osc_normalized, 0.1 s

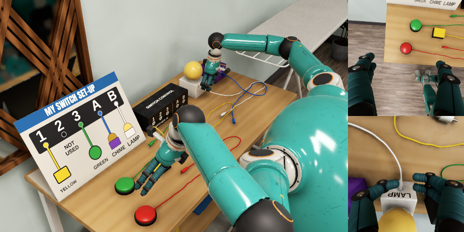R 602 -335 847, 9 1 -100, -14 99 0, 25, tips 0 -21 129, 12 20 130, -12 21 130. L 327 351 1024, 39 1 -92, 1 -100 -1, 126, tips 0 75 145, 12 -74 147, -12 -74 147. Base. Camera -131 873 1725, 49 -63 -60, -79 -61 -1

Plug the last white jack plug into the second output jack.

[-0.068, 0.031, 0.003, -0.002, -0.003, 0.194, 0.62, 0.000, 0.000, 0.000, 0.000, 0.000, 0.000, 0.000, 0.000, 0.000, 0.000, 0.000, 0.000, 0.000, 0.000, 0.000, -1.00, 0.000, 0.000, 0.000, 0.000, 0.000, 0.000, 0.000, 0.000, 0.000, 0.000, 0.000, 0.000]
